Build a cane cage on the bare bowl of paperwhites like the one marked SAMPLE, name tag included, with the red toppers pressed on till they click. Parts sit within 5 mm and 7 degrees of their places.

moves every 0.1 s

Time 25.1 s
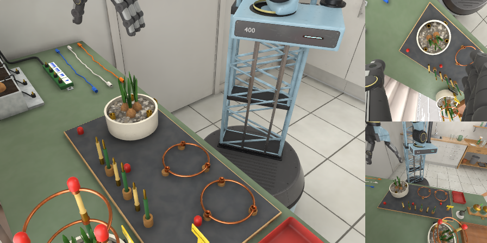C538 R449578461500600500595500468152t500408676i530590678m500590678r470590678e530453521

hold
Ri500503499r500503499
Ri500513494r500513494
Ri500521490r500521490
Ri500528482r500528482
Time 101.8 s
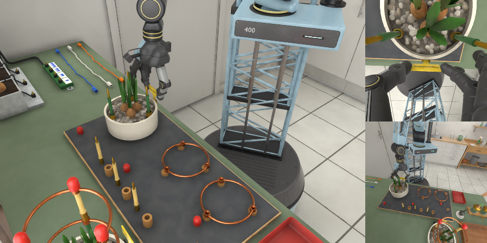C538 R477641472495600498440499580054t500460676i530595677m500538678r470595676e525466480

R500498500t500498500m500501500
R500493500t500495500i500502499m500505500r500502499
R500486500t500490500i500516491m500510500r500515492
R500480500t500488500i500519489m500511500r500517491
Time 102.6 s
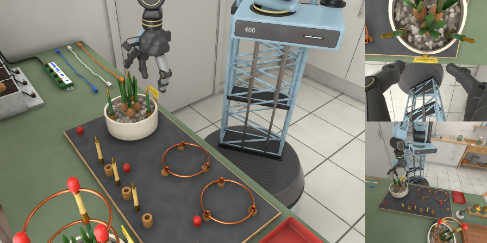C538 R477632472495600498440499580079t500448676i530621660m500550678r470621660e534461482

hold
hold
R504492499500499500500t500497500m500503500r500501499
R510485497500497500500t500494500m500506500
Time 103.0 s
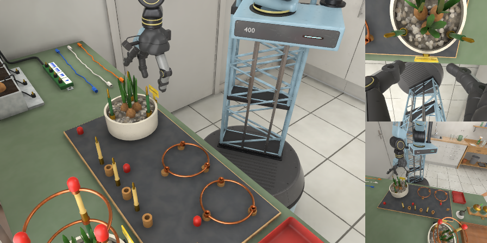C538 R478630472495600498439499579081t500447676i530624658m500551678r470624657e535460483

R522489494500494500500t500491500m500509500
R533500490501492499500t500489500m500511500
R542509487501490499500t500488500m500512500
R549512484500487499500t500487500m500512500
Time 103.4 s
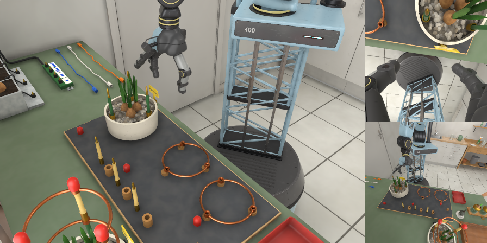C538 R493630468496600498429499571105t500435676i530624657m500564678r470624657e542457483

R552513483500485499500t500487500m500512500
R551515480501484499500t500487500m500512500
R547517474501484499500t500486500m500512500
R540518467500483498500t500486500m500512500
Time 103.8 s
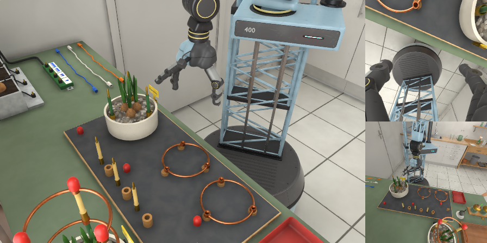C538 R514637458497600499415498552135t500420676i530624657m500578679r470624657e547458478

R523518458500483498500t500490501m500511500
R504517450500483499500t500489500m500510500
R489516448500484499500
R481514451500485499500
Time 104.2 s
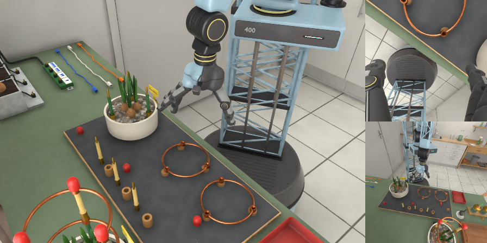C538 R515644438499600499405499530152t500408676i530624657m500591678r470624657e547465464

R478512455500487499500
R479510459500488500500
R482510464500490500500e489517483
R484510469500492500500e488516485
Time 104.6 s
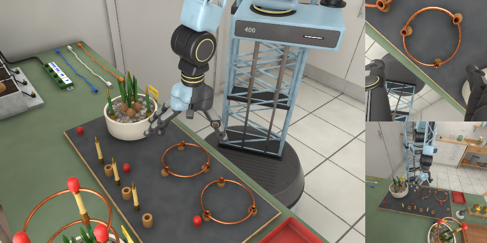C538 R507649421500600500401500513152t500407676i530624657m500591678r470624657e543473454

R487512475500494500500
R491515481500495500500
R495516489499496500500
R497514495499497501500
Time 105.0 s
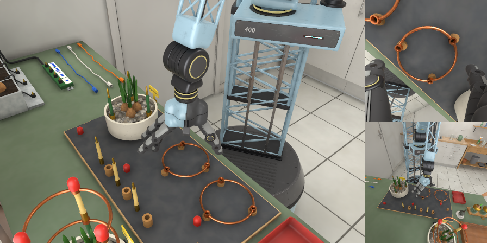C538 R504655414501600501400500506152t500407676i530624657m500591678r470624657e539480448

R499508499
hold
hold
hold
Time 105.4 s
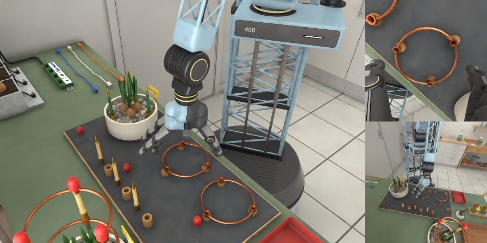C538 R503656414500600500400500505152t500407676i530624657m500591678r470624657e538482447

R499507500t500502500m500498500
R499514500t500505501m500493502
R499517500t500519506i500496504m500469507r500495504
R499514500t500501499i500501499m500499499r500500499
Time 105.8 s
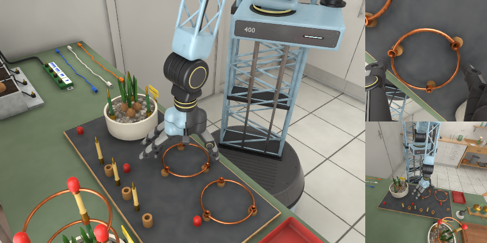C538 R503662414500600500400500505137t500416679i530623659m500576683r470622659e536485445

R500509501t500511503i500498501m500483503r500498502
R500506500t500520505i500495504m500470503r500494505
Rt500496498i500502498m500509497r500502499
Rt500493496m500514495
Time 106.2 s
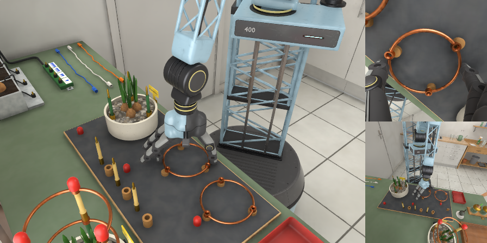C538 R503663414500600500400500505138t500416678i530621660m500577681r470621660e534487444

Rt500492496m500516494
Rt500495497m500509496
Rt500503500m500499500
Rt500509500m500493501
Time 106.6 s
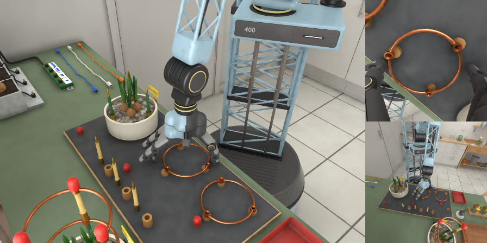C538 R503664414500600500400500505152t500412676i530624657m500588677r470625657e534487444

R500499500m500489501
Rt500505500m500489500
Rt500502500m500495500
Rt500500501m500497501
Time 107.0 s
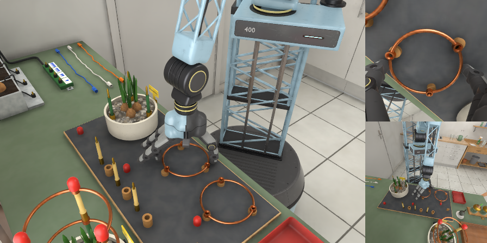C538 R503663414500600500400500505137t500418676i530625657m500578677r470625657e534487444

Rt500507503i500495504m500488503r500497502
Rt500513504i500493506m500478504r500493506
Rt500516504i500493506m500476504r500490508
R500499500t500518503i500492506m500476503r500492506
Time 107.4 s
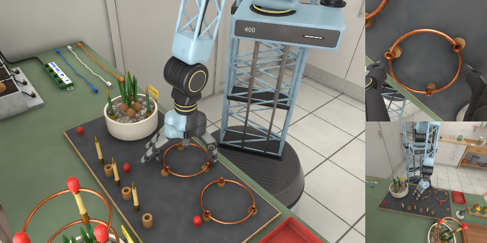C538 R503663414500600500400500505134t500418677i530618662m500576679r470614666e534487444

R500493500i500492506m500476502r500494504
R499486501i500492506r500497502
R496477503i500492505
R492471505t500516502i500492505
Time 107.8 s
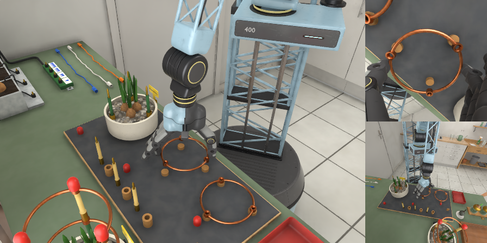C538 R502656415499600500400499505133t500420677i530609669m500577678r470605672e536483447

R484465509i500492505r500503498
R477462514i500492505m500474503
R471459517t500516503i500492504
R469458519
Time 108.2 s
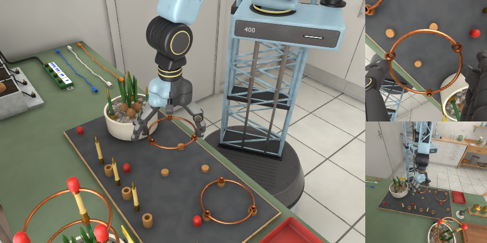C538 R492640421499600500400499505133t500419676i530599674m500576679r470606672e538473458

R468457519
R468456519i500496501m500475502r500502498
R468456519
R469457519
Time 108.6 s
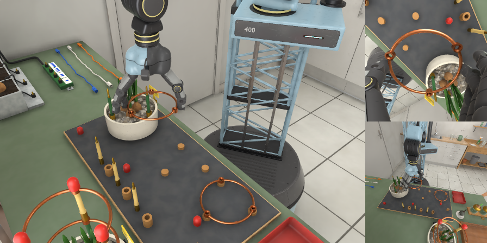C538 R478621429499600499400500505133t500419677i530594676m500576678r470603673e539464470

R468458520
R468460523
R468465528
R470473533
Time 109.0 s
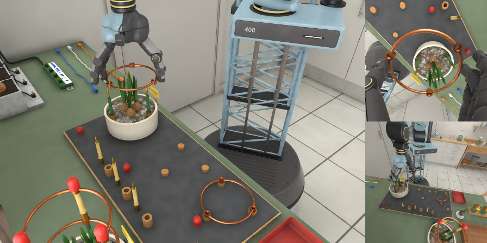C538 R465605439500600499400500505133t500419677i530594676m500576678r470602674e539459481

R477491536
R485507537
R492519534
R495522528501499500500
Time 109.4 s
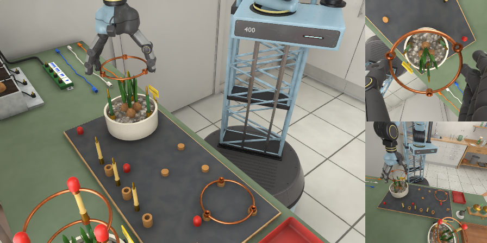C538 R459609454500600500400500505133t500419677i530594676m500576678r470602674e535458486

R498523520
R499522513500500500500
R500519507
R500516503
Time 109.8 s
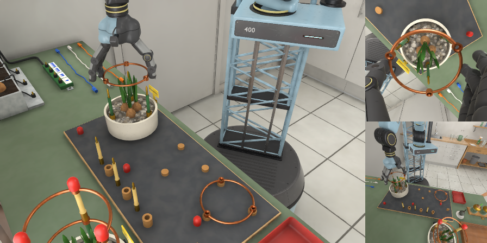C538 R458618459500600500400500505133t500419677i530594676m500576678r470602674e530461486

R500509500
hold
hold
hold
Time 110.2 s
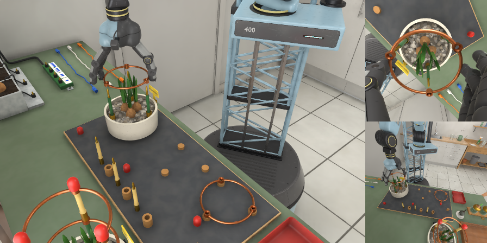C538 R458619459500600500400500505133t500419677i530594676m500576678r470602674e528462485

R500502499500501500500
R500505499
R500508499500501500500
R500509500
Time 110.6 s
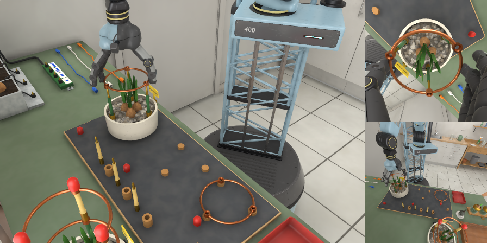C538 R458622458500600500400500506133t500419677i530594676m500576678r470602674e527463484

R500509500
R500509500
R500509500
R501509500
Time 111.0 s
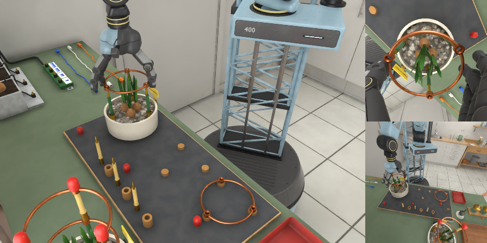C538 R458625458500600500400500506131t500421677i530594676m500575678r470602674e525465482

hold
hold
R500501500
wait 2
Rt500507501m500487502r500504498
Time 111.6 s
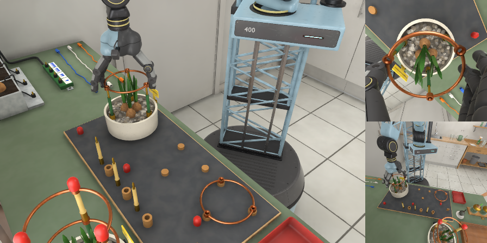C538 R458626458500600500400500506129t500421677i530594676m500574678r470602674e524465482

Rt500501500m500499500r500501500
R501500500t500499500m500501500
R501499500
Rt500499501m500500501
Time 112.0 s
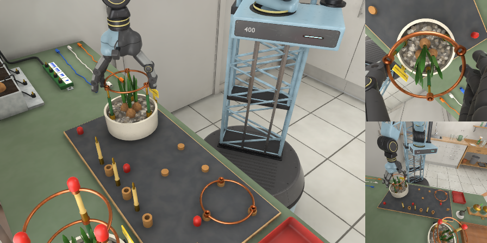C538 R458626458500600500400500506134t500420676i530594676m500577678r470601675e525465482

R500499500t500499501m500500501
R500497500t500495501i500506498m500504501r500506497
R500495500t500489499i500518491m500510500r500508495
R500493500t500491499i500518490r500513491
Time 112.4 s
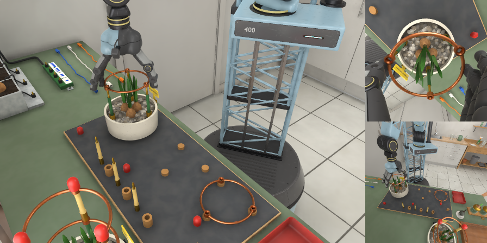C538 R458625458500600500400500506144t500414677i530600674m500582678r470604673e525465482

R500493500t500495499i500516490m500505500r500516488
R500495500i500515489r500511492
Rt500502500m500499500r500511491
Ri500509493r500508494
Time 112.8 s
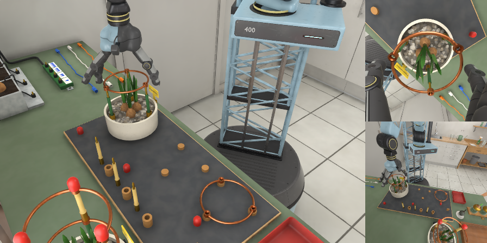C538 R458623458500600500400500506152t500410676i530620661m500587678r470620662e526464483

hold
R500498500500501500500m500499500
R500491500500506499500t500502501m500496502
R500485501500512499500t500508503i500496504m500486504r500496503
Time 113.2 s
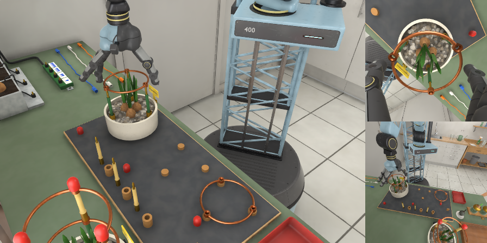C538 R458621458501600500400501510151t500411676i530624657m500586678r470624658e527463483

R500488501500513499500t500502501i500499500m500497501r500501500
R500495501501512500500t500507502i500497503m500489502r500497503
R500500501501511500500t500497498i500502498m500508497r500503498
R500501501500510499500
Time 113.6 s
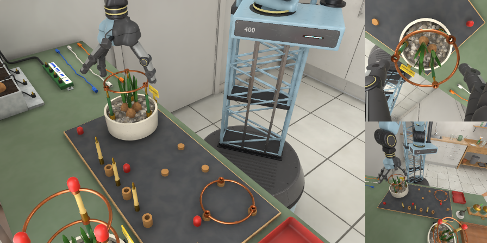C538 R458618459501600500404501528136t500417678i530623658m500577681r470623659e530462482

R500500501500510499500
R500500501500510500500i500504497
R501500500500506500500
Ri500504497
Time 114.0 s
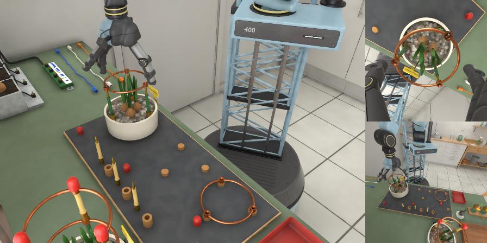C538 R458618459502600500408502540149t500413676i530624658m500585678r470625657e530463481

Ri500501499
hold
Rt500502500m500498500
Rt500506500m500495500
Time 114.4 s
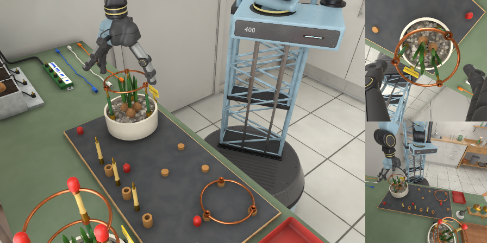C538 R458618459502600500408502540148t500413676i530622659m500584678r470625657e530463481

Rm500495500
Rm500496500
Rt500503501m500493502
Rt500517504i500499500m500470504r500497503
Rt500501500i500503497m500500499r500500499
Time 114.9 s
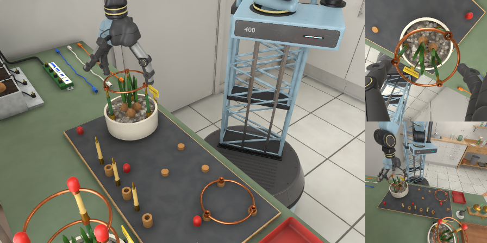C538 R458618459502600500408502540118t500424678i530620661m500566681r470624658e530463481

Rt500507501i500502498m500490501r500499501
Rt500493498i500503497m500516497r500502498
Rt500495498i500503497
hold
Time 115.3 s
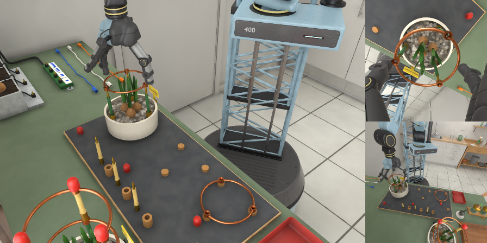C538 R458618459502600500408502540133t500420677i530618663m500576679r470623659e530463481

Ri500506494r500502498
hold
hold
R500502500
R500504501
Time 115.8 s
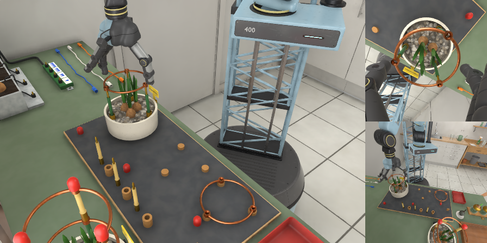C538 R458619459502600500408502540136t500419676i530619662m500579678r470623659e530463481

R500506500
R501506499
R501506499
R501506499
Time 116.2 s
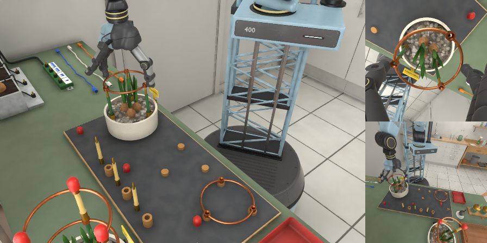C538 R458621459502600500408502540138t500418675i530619662m500580678r470623659e529464480

hold
Rt500501501
Rt500502501m500497501
Rm500496501
R500500500
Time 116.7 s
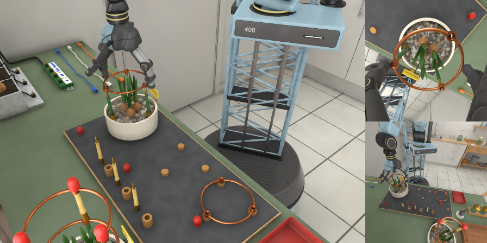C538 R458622459502600500408501540139t500418676i530619662m500581678r470623659e529464480

R500495500m500495501
R500490500t500505501i500505495m500490502r500501499
R498489501t500511502i500502498m500483503r500497502
R496493502499500499500t500499500i500505496m500502500r500503497
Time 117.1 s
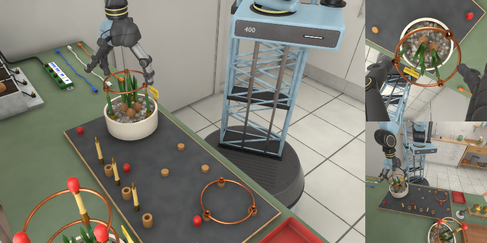C538 R458618459502600500408502540122t500424677i530618663m500570680r470620661e530463481

Rt500497499
R499499501i500505496r500503497
Ri500505496r500505496
Rr500505496
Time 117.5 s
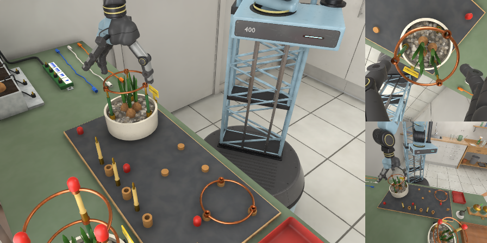C538 R458618459503600499408503540135t500419676i530623659m500578679r470620661e530463482

Rt500504500m500499500r500505495
Rm500496500r500503497
R500500500t500513502i500500499m500483503r500499501
Rt500500501i500502498m500500499r500501499
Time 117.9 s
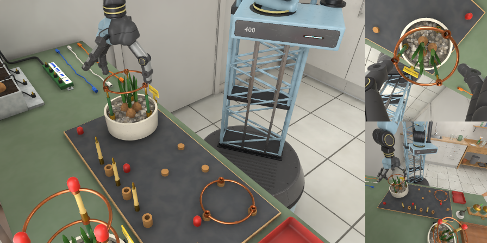C538 R457618459503600499408503540121t500426677i530622660m500570680r470624657e530463482

Rt500499500m500501499
Rt500512501i500502498m500480500r500498502
Rt500498499i500504497m500502499r500501499
Rt500498499i500504496
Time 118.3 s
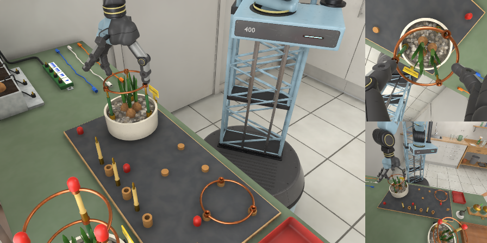C538 R457618459503600499408503540112t500429677i530622660m500564680r470624658e529463482

Ri500504496
Ri500502498r500503497
hold
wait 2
R500502499500499500500
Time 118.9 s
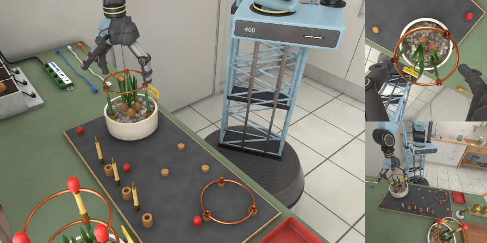C538 R457618459503600499408503540127t500424676i530625657m500574678r470623659e530463482

R500504499
R500506499
R500507500
R500508500
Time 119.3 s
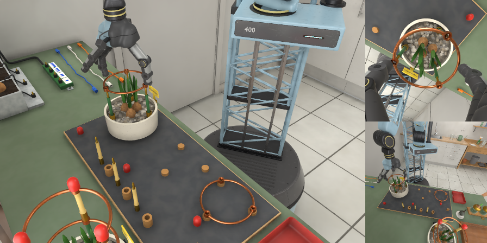C538 R457620459503600499408503539128t500423676i530625657m500574678r470623659e528464481

R500508500
R501506500
R501504500
hold
